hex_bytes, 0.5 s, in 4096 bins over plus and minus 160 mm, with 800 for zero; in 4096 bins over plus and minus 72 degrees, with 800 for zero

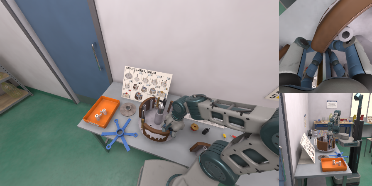R 198 624 291, 1 100 3, 10 -3 99, 19, tips 0 -17 156, 21 0 157, 0 20 157, -20 0 157. Base. Camera 740, 0 71 70, 100 0 0

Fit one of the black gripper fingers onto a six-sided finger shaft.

8007FF804800800800C5D80070F83895B7DA86E80096D8876A47DA87B800800800
